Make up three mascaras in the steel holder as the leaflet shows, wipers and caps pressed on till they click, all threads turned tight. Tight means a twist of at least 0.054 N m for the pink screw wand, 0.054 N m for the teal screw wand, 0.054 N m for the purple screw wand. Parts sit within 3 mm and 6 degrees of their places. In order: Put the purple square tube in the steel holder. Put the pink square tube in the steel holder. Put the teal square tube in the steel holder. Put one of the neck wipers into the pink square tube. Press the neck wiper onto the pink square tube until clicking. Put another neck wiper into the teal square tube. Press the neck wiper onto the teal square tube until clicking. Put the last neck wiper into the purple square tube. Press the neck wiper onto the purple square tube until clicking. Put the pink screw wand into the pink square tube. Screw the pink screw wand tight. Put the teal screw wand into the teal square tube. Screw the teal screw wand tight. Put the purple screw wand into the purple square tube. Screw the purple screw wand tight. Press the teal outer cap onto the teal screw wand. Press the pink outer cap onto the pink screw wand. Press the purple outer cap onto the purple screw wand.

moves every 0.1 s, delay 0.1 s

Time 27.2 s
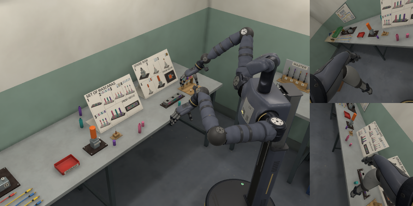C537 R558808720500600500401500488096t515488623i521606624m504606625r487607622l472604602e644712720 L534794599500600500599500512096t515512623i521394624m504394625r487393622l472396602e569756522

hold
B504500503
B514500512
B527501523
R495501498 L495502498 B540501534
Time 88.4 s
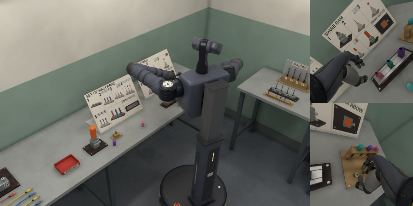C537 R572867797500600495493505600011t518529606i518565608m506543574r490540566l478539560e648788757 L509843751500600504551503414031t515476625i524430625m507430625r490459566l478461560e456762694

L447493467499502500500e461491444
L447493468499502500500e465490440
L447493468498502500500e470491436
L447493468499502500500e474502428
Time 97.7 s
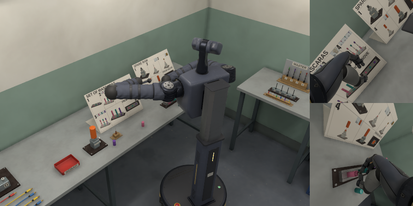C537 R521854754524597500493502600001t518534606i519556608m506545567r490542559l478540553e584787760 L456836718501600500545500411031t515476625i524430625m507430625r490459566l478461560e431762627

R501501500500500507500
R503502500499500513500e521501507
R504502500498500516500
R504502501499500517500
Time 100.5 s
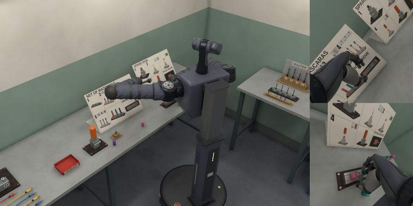C537 R521855755499600499492501600008t517531606i518564608m506543574r490540566l478539559e596790763 L456836717501600500545500411031t515476625i524430625m507430625r490459566l478461560e431762627

hold
hold
hold
Rt500505500i501495500
hold
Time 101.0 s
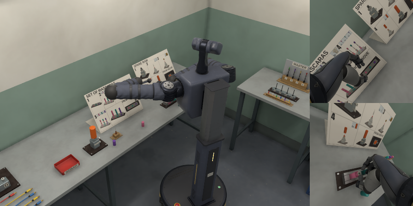C537 R521855755501600500492500600007t517532606i518563608m506543574r490540566l478539559e595789762 L456836717501600500545500411031t515476625i524430625m507430625r490459566l478461560e431762627

Ri501495500
Ri500495500
Ri500495500
Rt500501500i500495500
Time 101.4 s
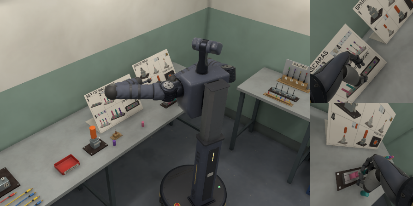C537 R521855755501600500492500600000t517536606i518557608m506543574r490540566l478539559e595789762 L456836717501600500545500411031t515476625i524430625m507430625r490459566l478461560e431762627

Rt500502500i501495499
Rt500503500
R501502500t500503500i500497500
R501505500t500504500
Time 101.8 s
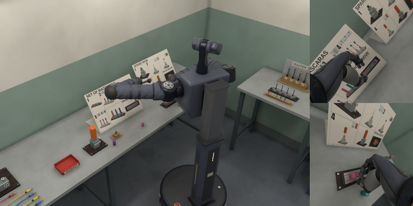C537 R521855755501600500492500600000t517538606i519552608m506543574r490540566l478539559e595790762 L456836717501600500545500411031t515476625i524430625m507430625r490459566l478461560e431762627

R500508500t500504500i500499500
R499509499501500501500t500502500
R500510499t501502498i501497498
Rt501505497i501494497m500500497r500500497l501501498
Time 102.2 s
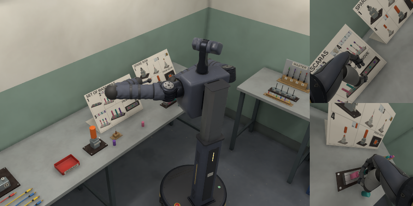C537 R521856754499600501492499600000t517540606i519552607m506544574r490540566l478539559e595791762 L457836717501600500545500411031t515476625i524430625m507430625r490459566l478461560e431762627

R500507500t501507496i501492496l501501497
Ri501493498m500500497r500500497
Rm500500497r500500497l501500497
R500507499m500500497
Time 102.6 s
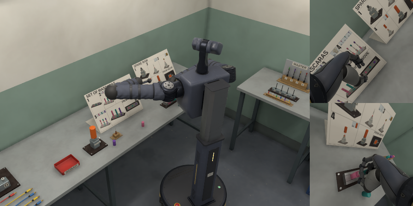C537 R521857755499600501493499600000t517540604i522549605m506544571r490540563l479539557e595791762 L457836717501600500545500411031t515476625i524430625m507430625r490459566l478461560e431762627

Rm500500497r500500497l500500498
Rm500500497r500501497l500500498
Rm500500497l500500498
Rm500500497r500501497l500501498
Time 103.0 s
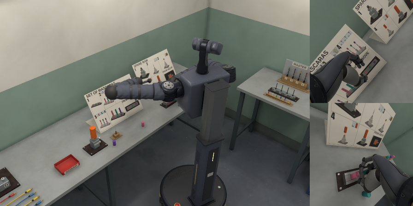C537 R521857755499600501493499600000t517540604i522549605m506544566r490541559l479539554e595791762 L457836717501600500545500411031t515476625i524430625m507430625r490459566l478461560e431762627

Rm500500497l500501498
Rm500501498r500501498
Rl500501499
R500495501t501505499i498496499r500501500
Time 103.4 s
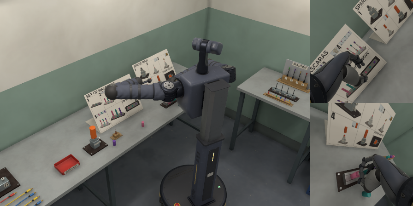C537 R521857755499600501493499600000t517540604i522549605m506544563r490542557l478540552e595791762 L457836717501600500545500411031t515476625i524430625m507430625r490459566l478461560e431762627

R502484502t501498501i497502501m500499504r500499502l500500502
R509473508499500500500t501491502i496513501m500500506r500498506l501498506
R522468517499501500500t501489501i498515501m500498508r500499505l500499504
R534470528t500491501i498512501m500500503e541476511
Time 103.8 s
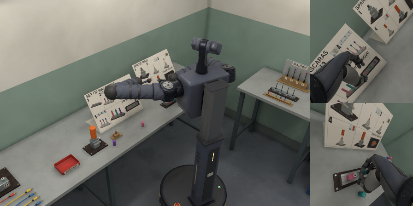C537 R525847758500600500493500600003t518533607i518559607m506544569r490540561l479539556e601786765 L456836717501600500545500411031t515476625i524430625m507430625r490459566l478461560e431762627

R542477535499502500500m500500502r500500502l500500502e549477508
R545485539t500499500m500501504r500500502e554482503
R546492539498501500500e555486498
R546497539498501499500r500500502l500500502
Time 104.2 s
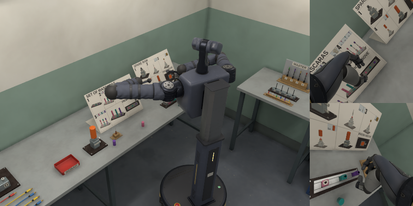C537 R544840774500600498495502600010t517529607i517565608m506544574r490541564l478539558e624778767 L456836718501600500545500411031t515476625i524430625m507430625r490459566l478461560e431762627

R547500539499502499500r500500502
R546506539499502500500l501500501
R546514538499502500500r500500501l501500501e539497487
R543524535
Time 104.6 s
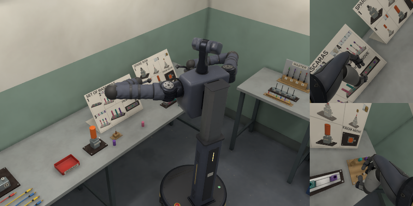C537 R561842789500600496497504600010t518529607i517565608m506544574r490541565l479539559e639776763 L456836717501600500545500411031t515476625i524430625m507430625r490459566l478461560e431762627

R539533532500502500500
R533539527
R526540522499501500500
R518537515499501500500
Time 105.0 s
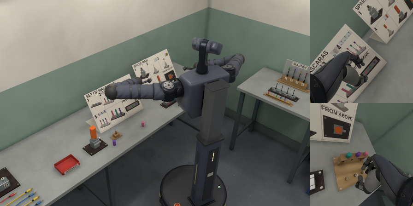C537 R577858803500600495499505600010t518529607i517565608m506544574r490540566l479539560e650780758 L456836717501600500545500411031t515476625i524430625m507430625r490459566l478461560e431762627

R511532508500501500500e496510500
R505521503
R501509501
R500502500
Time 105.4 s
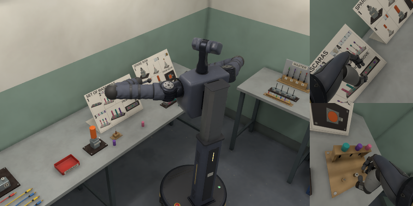C537 R580867805500600494500506600010t518529607i517565608m506544574r490540566l479539560e650783758 L456836718501600500545500411031t515476625i524430625m507430625r490459566l478461560e431762627

hold
hold
R501502500
R501506500501500500500
R500511500
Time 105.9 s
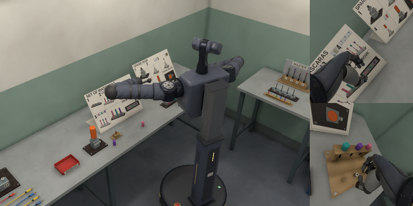C537 R581869805500600495500505600010t518529607i517565608m506544574r490540566l479539560e649784758 L456836717501600500545500411031t515476625i524430625m507430625r490459566l478461560e431762627

R500514499
R500511500
R500507500
hold
